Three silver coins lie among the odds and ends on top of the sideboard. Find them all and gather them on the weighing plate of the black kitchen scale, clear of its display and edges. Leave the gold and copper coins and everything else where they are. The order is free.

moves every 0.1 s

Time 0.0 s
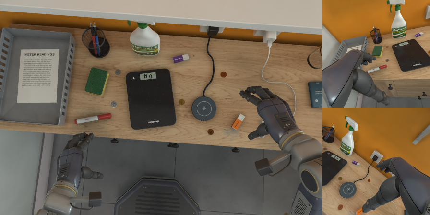C581 R557665269480597514484483597096t515488623i521606624m504606625r487607622l472604602e590679189 L452684242530594513530504405096t515512623i521394624m504394625r487393622l472396602e407694170

R500499499 L500500499
Rm500498500
Ri498500500m500481499r500489501l500498501
Ri496500500m500456485r500458494l502476507
Ri495500500m502445462r502437467l506446496
Rm502459456r503450447l507439468
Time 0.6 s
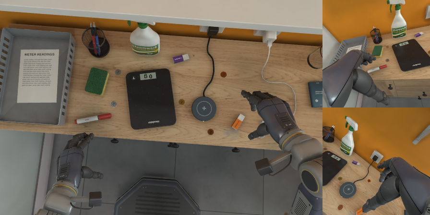C581 R557665269480597514484483597076t515488623i517605624m505552599r488550602l476562605e590679189 L452684242530594513530504405096t515512623i521394624m504394625r487393622l472396602e407694170

Ri498500500m502483469r502477457l505462455
Rl501489465
Rm500499494l500500486
Rm500500496r500500498l500501494
Rm500500497r500500498 Lm500502500
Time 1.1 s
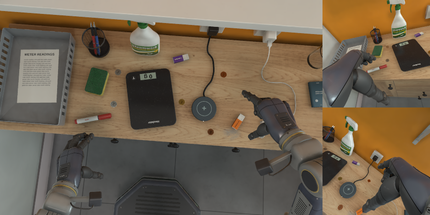C581 R557665269480597514484483597072t515488623i515605624m506544575r490539570l478539561e590679189 L452684242530594513530504405096t515512623i521394624m504394625r487393622l472396602e407694170

Rr500500498 Li498500500m500519499r500511501l500502501
Rr500500498 Li496500500m500544485r500542494l502524507
Li495500500m501555462r502563467l506554496
Rr500500498 Lm502541456r503551448l507561468
Rr500501499 Li498500500m502517469r502523457l505538455
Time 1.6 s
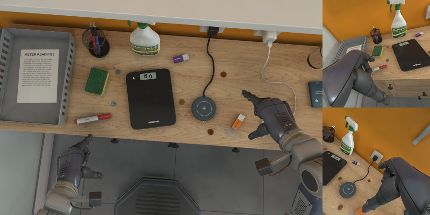C581 R557665269480597514484483597072t515488623i515605624m506544575r490539567l478539560e590679189 L452684242530594513530504405072t515512623i516396624m505455585r490460581l478459586e407694170

Rr500501499 Ll501511465
Lm500501494l500500486
Rt500501500i500499500 Lm500500496r500500498l500499494
R503504497502500500500t500509502i500491502 Lr500500498
R508510494505501500500t500512501i500488501 Lr500500498
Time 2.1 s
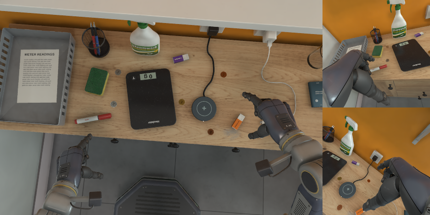C581 R558667269480597516484481597064t515493624i516600625m506544575r490540566l478539560e590680188 L452684242530594513530504405072t515512623i515394624m506456575r490461569l478461560e407694170

R515517491508504500500t500514499i500485496 Lr500500498
R521524489510508501500t500511495i500488492 Lr500500498
R524528488510512502500t500511489i501486483
R524530488508514503500t501512484i501489486 Lr500499499
R524529488504516505500t501511487i501490491 Lr500499499
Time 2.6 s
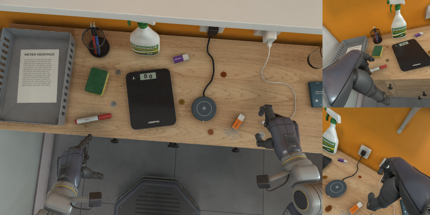C581 R570681264481592535505466594031t516514611i517576608m506544575r490540566l478539560e578696169 L452684242530594513530504405072t515512623i515394624m506456575r490460567l478461560e407694171

R523528490500516506500t501512492i501492498
R521527491498516506500t500504498i500498499m500500499r500500499l501500499
R520526492497516507500t500512496i501490496m500500497r500500497l501500497
R519525492496516507500t500502500i500498501m500499500r501500500l501500500
R518525492496516507500m500500501r500500501l500500501
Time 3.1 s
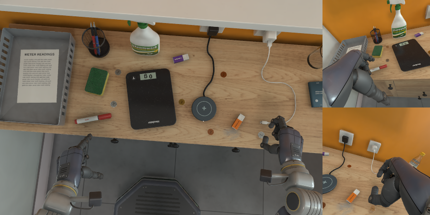C581 R581695260480591536537473589015t517526606i517568607m506543573r490540565l479539559e564702158 L452684242530594513530504405072t515512623i515394624m506456575r490460566l478461560e407694171

R518525492496516507500t500499501i500499501m500500501r500500501l500500501
R518525492495516507500t500500501i500501500
R517526493494515507500
R517527493493515506500t500499500 L500499499
R517529493493515506500
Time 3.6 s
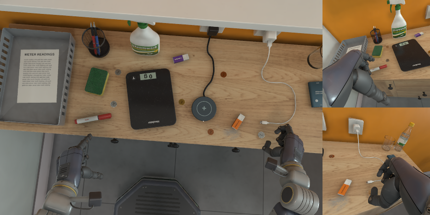C581 R591710256478592533564488576017t517524607i517569608m506544574r490540566l479539559e558703156 L452684242530594513530504405072t515512623i515394624m506456575r490460566l478461560e407694171

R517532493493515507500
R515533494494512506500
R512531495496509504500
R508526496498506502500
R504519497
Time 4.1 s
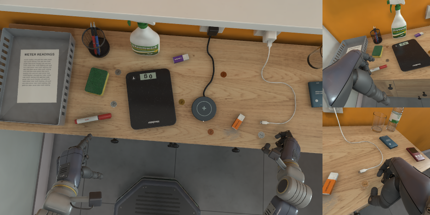C581 R597727254476592529577500564018t517524606i517569608m506544574r490540566l479539559e556703155 L452684242530594513530504405072t515512623i515394624m506456575r490460566l478461560e407694171

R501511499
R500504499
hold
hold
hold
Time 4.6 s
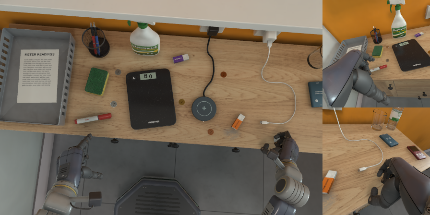C581 R597729253476593529577500564018t517524606i517569608m506544574r490540566l479539559e555703154 L452684242530594513530504405072t515512623i515394624m506456575r490460566l478461560e407694171

hold
hold
hold
hold
R505500497
R511500496
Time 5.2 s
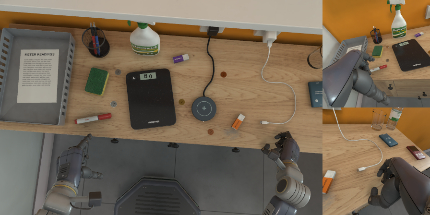C581 R599729253476593529577500564018t517524606i517569608m506544574r490540566l479539559e555703154 L452684242530594513530504405072t515512623i515394624m506456575r490460566l478461560e407694171

R517501495
R522502494
R527503493e514498502
R529503492499500500500e516498502
R525503493
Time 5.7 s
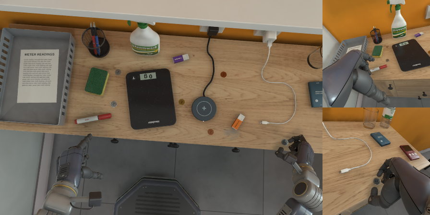C581 R612730250476593529577500564018t517524606i517569608m506544574r490540566l479539559e561703155 L452684242530594513530504405072t515512623i515394624m506456575r490460566l478461560e407694171

R518502495
R510500497
hold
R500499499
hold
R499500500
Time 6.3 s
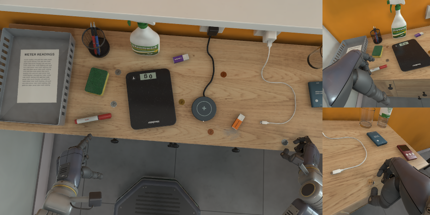C581 R616731249476593528577500564018t517524606i517569608m506544574r490540566l479539559e563702156 L452684242530594513530504405072t515512623i515394624m506456575r490460566l478461560e407694171

R498504503
R497508507
R497511508501500500500
R498512506
R498510502
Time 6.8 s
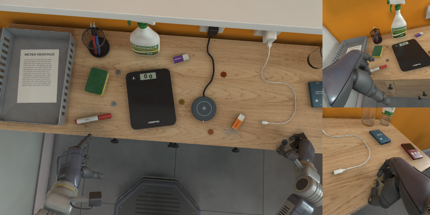C581 R615736252476593529577500564018t517524606i517569608m506544574r490540566l479539559e563702157 L452684242530594513530504405072t515512623i515394624m506456575r490460566l478461560e407694171

R499508500
R499506499
R500503499
R500502499
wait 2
Rt500505500i500495500
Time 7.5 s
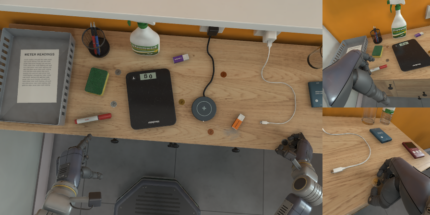C581 R615738252476593529577500564017t517524606i517569607m506544574r490540566l479539559e563702157 L452684242530594513530504405072t515512623i515394624m506456575r490460566l478461560e407694171

R499503500
Ri500495500
Ri500495501
Rt500502501
Rt500499501i500499500
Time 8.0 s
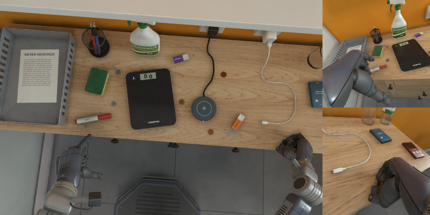C581 R615738253476593530577499564010t518528606i518563608m506543574r490540566l479539559e563702157 L452684242530594513530504405072t515512623i515394624m506456575r490460566l478461560e407694171

R499504499t500500499i501498498
Rt500502499i501497498m500500497r500500497l500500497
Rl501500497
Rt499503500i500496499m500500497r500500497
R499504500m500500497r500500497l501501498
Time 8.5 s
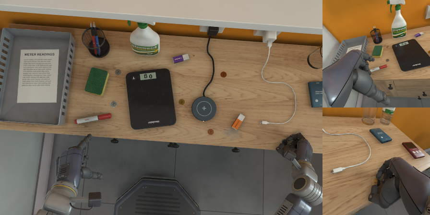C581 R615738253476593530577500564010t518529606i518564608m506543570r490540563l479539557e563702157 L452683242530594513530504405072t515512623i515394624m506456575r490460566l478461560e407694171

hold
R499505499m500500497r500500497l500500498
Rm500500497l500500498
hold
Rm500501498r500501498l500501498
hold
R500498500500500500500
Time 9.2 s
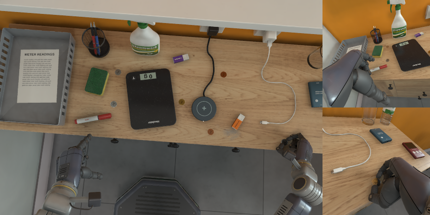C581 R615738253476593530577499564010t518529606i518564608m506544565r490541558l479541553e563702157 L451684242530594513530504405072t515512623i515394624m506456575r490460566l478461560e407694171

R498494500m500500499r499502499
R496487500
R492479500500499500500t500500499i501497499m500500501r500501501l500500501
R485474502501498499500m500500502
R476472506502497499500r500499502l500500502
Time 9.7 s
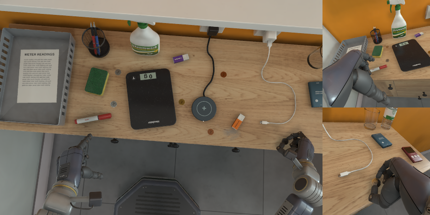C581 R611730254476593530576499565011t518528607i518563608m506544566r490542558l478541553e562702157 L452683242530594513530504405072t515512623i515394624m506456575r490460566l478461560e407694171

R466474509502496499500m500499502
R458477511503496499500
R452482513503495499500
R449486513503494499500
R448490514503493500500
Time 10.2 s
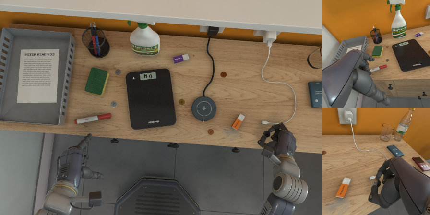C581 R588719260476592532570494571010t518528606i518563608m506543568r490541560l478541554e558703156 L452684242530594513530504405072t515512623i515394624m506456575r490460566l478461560e407694171

R448492514502492501500
R448495514501492501500
R449496515500493500500
R448498515500492500500e510498512
R448499514500492501500e511497514
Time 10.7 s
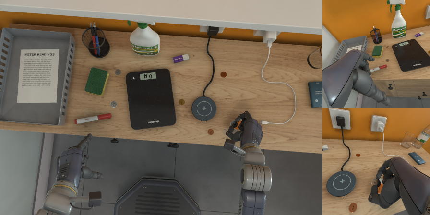C581 R559716269471591529559493580010t518528606i518563608m506543568r490541560l478541554e559703159 L452684242530594513530504405072t515512623i515394624m506456575r490460566l478461560e407694171

R448500514500492501500
R448501515500492501500
R448502515500493501500
R449503514499493501500
R449505514498493500500
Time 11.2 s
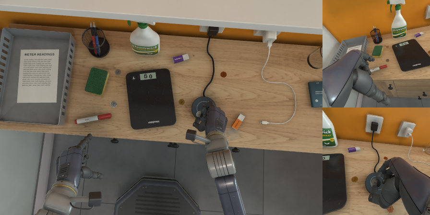C581 R530718277466591524547495588010t518528606i518563608m506543568r490541560l478541554e563700172 L452684242530594513530504405072t515512623i515394624m506456575r490460566l478461560e407694171

R450507514498494500500
R453509513497495500500e496486535
R457511512497496500500t500503499i500496499e494486533
R463513510498497499500m500501499
R470516508498498499500t500504498i500495498r500501499l501500499
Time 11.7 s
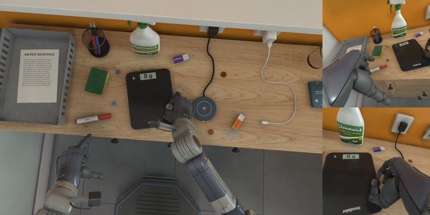C581 R505724284465593515539499592010t518529607i518563609m506544567r490541560l478541554e559693189 L452684242530594513530504405072t515512623i515394624m506456575r490460566l478461560e407694171

R478517506499498500500t500504498m500501498
R485517503r500501498l500500498
R492515501t500503498i501495498
R497513500t500502498i501496498r499500500l501500500
R500509499m500499501r500499501l501500501
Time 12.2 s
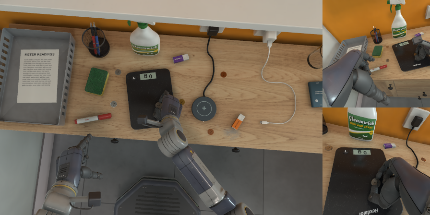C581 R497733286465593514538500593010t518529607i518563609m506545566r490542558l478541552e555692193 L451684242530594513530504405072t515512623i515394624m506456575r490460566l478461560e407694171

Rt499502498m500499502r500499502l501500502
R500500499
hold
hold
Rt500501499i500498499
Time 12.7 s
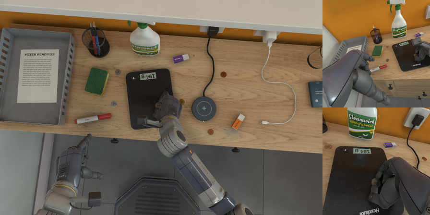C581 R497734286465593514538500593010t518529607i518564608m506544567r490541560l479541554e555692193 L452684242530594513530504405072t515512623i515394624m506456575r490460566l478461560e407694171

R501501499t501500500i500499500
Rt500498500i500502500
Rt500497500i500503500
Rt499495501i499505500
Rt499495501i499505500
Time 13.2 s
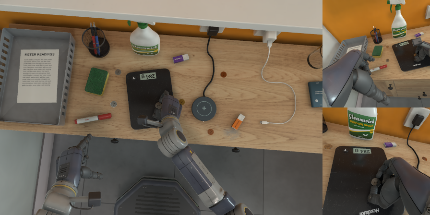C581 R497734286465593514538500593013t519527606i518566608m506544567r490541560l479541554e555692193 L451684242530594513530504405072t515512623i515394624m506456575r490460566l478461560e407694171

Ri499505501
R500498499t498492500i499509500m500500502r500500502l500499501 L501501502t500494502i500506502
R500493499t498485505i498518505m500500504r500499503l500499503 L501503509502500500500t500488501i500511501
R502485499501499499500t496482509i498519508m500500505r500498503l500498503 L501506518504501500500i500512501
R505477497503497497500t498491506i499510507m500500504r500499503 L502510527506504501500t500490499i500511496
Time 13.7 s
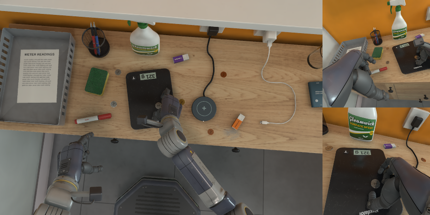C581 R497731286466593514537500593038t516511612i515585613m506543571r490540563l478539557e555692193 L452685246530594515529506405056t515502625i516406626m506456575r490460566l478461560e408694170

R507472494504494495500t499499503i500500504m500500503l500500502 L503512534509506503500t500491495i500512489e501501498
R511470490505490493500t499502501i500496501r500500502 L503514539512507505500t500488489i500513483e500501497
R516469488507488491500t500501501r500500502e517502491 L503516542514509506500t501488484i501511487e500500498
R518471486508488491500l501500501 L503517542513510507500t501490487i501510493e498498502
R519475485507487491500 L503517543512510508500t501489492i501508498e493494511
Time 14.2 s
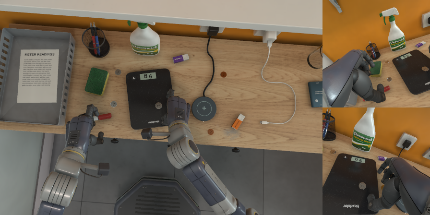C581 R505715281476595520519485597040t515509615i515584616m506543574r490540566l478539559e562693188 L453694269525592530513527405029t517484609i516425608m506456575r490460566l478461560e407694170

R520478485507487490500 L504518545511511509500t499495497i500503498m500500499r500500499l501500499e489490520
R521481484508487490500 L504519546509511511500t499499499i500502500r501500500e488486527
R522482483508487490500 L503520546508511512500t500498500r501500500e489483533
R524482482507487490500 L503521545504511511500r500500501e490478539
R526483480507487490500 L504521543497510511500t501497500i500501500r499500500e491469549
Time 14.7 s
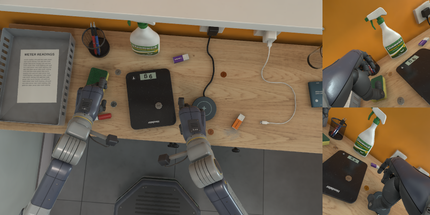C581 R517704273488595529491470595040t515509615i515584616m506543574r490540566l479539559e569697176 L454705294514592537486539409020t516478607i517430608m506456574r491460566l479461559e401685186

R529484479507488491500 L504520540491509510500t501494498i501507497m500500499r499500499e495462555
R530485479506489492500 L503518536488507508500t500499500i500501500m500500501r500500499e503460554
R528486480505491493500 L502517532486506507500m500500501r501500500e513462550
R522489484 L502517529485506506500t500502501i499497501r500500501
R515493489 L503518526486505504500
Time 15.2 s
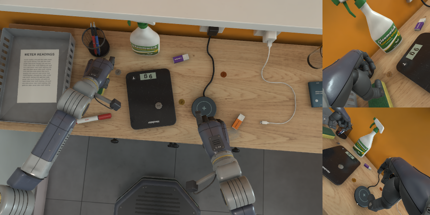C581 R531696263494593537471463588040t515509615i515584616m506543574r490540566l479539559e570700161 L455717312504599513469513406017t517476606i517431608m506456575r491460566l479461559e405666214

R508497495500500499500 L503519522489504503500i500499500
R503499498 L501520516494502502500
L500518508498501501500
L499514502
hold
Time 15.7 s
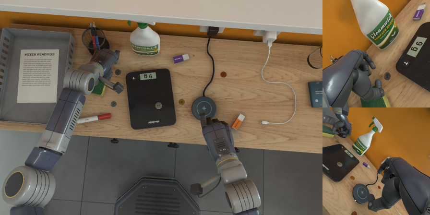C581 R533696262495593537470463588040t515509615i515584616m506543574r490540566l479539559e569700160 L456727320501600502465502406018t517476607i517430608m506456575r490460566l479461559e418662223

L500501499
hold
hold
hold
hold
L500498497
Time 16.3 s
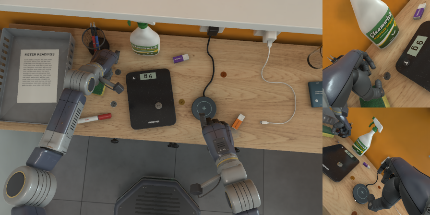C581 R533696262495593537470463588040t515509615i515584616m506543574r490540566l479539559e569700160 L456727320501600502465502406018t517476607i517430608m506456575r490460566l479461559e418663223

hold
hold
hold
L502505499
L505512499500499500500
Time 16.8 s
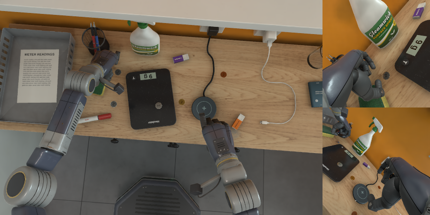C581 R533696262495593537470463588040t515509615i515584616m506543574r490540566l479539559e569700160 L456729320501600502465502406018t517476607i517430608m506456575r490460566l479461559e419663223

L505516498
L504517498
L503516498500500501500
L501512498
L500508499500500500500
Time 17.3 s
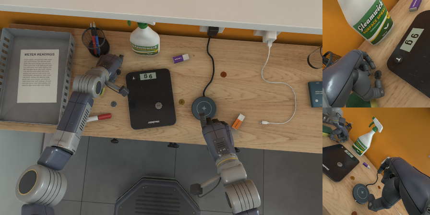C581 R533696262495593537470463588040t515509615i515584616m506543574r490540566l479539559e569700160 L458737320500600501466501406018t517476607i517430608m506456575r490460566l479461559e424666223

L499505499
L500502498
hold
hold
Lt500496500i500504500
L500501498t501495500
